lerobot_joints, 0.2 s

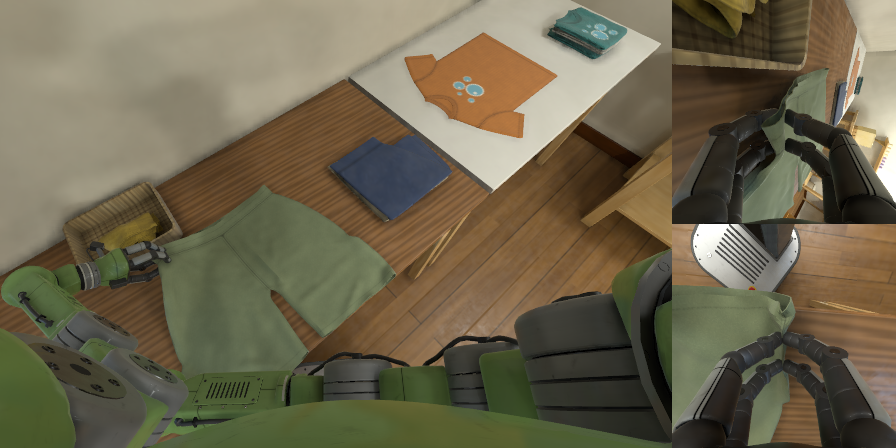R joints -86 5 42 37 32 -97 -16, 102 278 39, -4 5 -100, -66 74 7, 0, tips 18 -7 148, 18 5 146, -18 4 146, -18 -7 147. L joints 56 12 32 27 87 -116 100, 454 410 71, 46 -66 -60, 32 -50 80, 0, tips 18 4 144, 18 -12 144, -18 -8 141, -18 7 140. Torso joints 829. Base. Head -5 62. Camera 96 -2 856, 47 -4 -88, -9 -100 0
{"right_j1.pos": -86.2, "right_j2.pos": 4.7, "right_j3.pos": 42.1, "right_j4.pos": 37.1, "right_j5.pos": 31.8, "right_j6.pos": -96.9, "right_j7.pos": -16.4, "right_grip.pos": 0, "right_thumb_x.pos": 18.2, "right_thumb_y.pos": -6.7, "right_thumb_z.pos": 148.2, "right_index_x.pos": 18.4, "right_index_y.pos": 5.3, "right_index_z.pos": 146.0, "right_middle_x.pos": -18.4, "right_middle_y.pos": 4.0, "right_middle_z.pos": 146.2, "right_ring_x.pos": -18.4, "right_ring_y.pos": -7.2, "right_ring_z.pos": 147.5, "left_j1.pos": 55.6, "left_j2.pos": 12.3, "left_j3.pos": 31.9, "left_j4.pos": 27.0, "left_j5.pos": 87.4, "left_j6.pos": -115.8, "left_j7.pos": 100.0, "left_grip.pos": 0, "left_thumb_x.pos": 17.8, "left_thumb_y.pos": 4.3, "left_thumb_z.pos": 143.8, "left_index_x.pos": 18.4, "left_index_y.pos": -11.5, "left_index_z.pos": 143.9, "left_middle_x.pos": -18.4, "left_middle_y.pos": -8.4, "left_middle_z.pos": 141.0, "left_ring_x.pos": -18.4, "left_ring_y.pos": 7.3, "left_ring_z.pos": 140.4, "t1.pos": 828.7, "forward.pos": 0.0, "left.pos": 0.0, "turn_left.pos": 0.0, "pan.pos": -5.1, "tilt.pos": 62.0}

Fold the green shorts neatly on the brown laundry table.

{"right_j1.pos": -85.4, "right_j2.pos": 1.4, "right_j3.pos": 44.8, "right_j4.pos": 39.7, "right_j5.pos": 33.3, "right_j6.pos": -97.9, "right_j7.pos": -16.9, "right_grip.pos": 0, "right_thumb_x.pos": 18.7, "right_thumb_y.pos": 24.9, "right_thumb_z.pos": 127.8, "right_index_x.pos": 18.4, "right_index_y.pos": -32.2, "right_index_z.pos": 119.1, "right_middle_x.pos": -18.4, "right_middle_y.pos": -34.4, "right_middle_z.pos": 117.6, "right_ring_x.pos": -18.4, "right_ring_y.pos": 32.4, "right_ring_z.pos": 118.3, "left_j1.pos": 55.6, "left_j2.pos": 12.3, "left_j3.pos": 31.9, "left_j4.pos": 27.0, "left_j5.pos": 87.4, "left_j6.pos": -115.7, "left_j7.pos": 100.0, "left_grip.pos": 0, "left_thumb_x.pos": 18.3, "left_thumb_y.pos": -8.5, "left_thumb_z.pos": 136.2, "left_index_x.pos": 18.4, "left_index_y.pos": 3.0, "left_index_z.pos": 137.2, "left_middle_x.pos": -18.4, "left_middle_y.pos": 4.6, "left_middle_z.pos": 134.8, "left_ring_x.pos": -18.4, "left_ring_y.pos": -4.7, "left_ring_z.pos": 134.2, "t1.pos": 828.8, "forward.pos": -0.1, "left.pos": 0.1, "turn_left.pos": 0.0, "pan.pos": -5.1, "tilt.pos": 62.0}
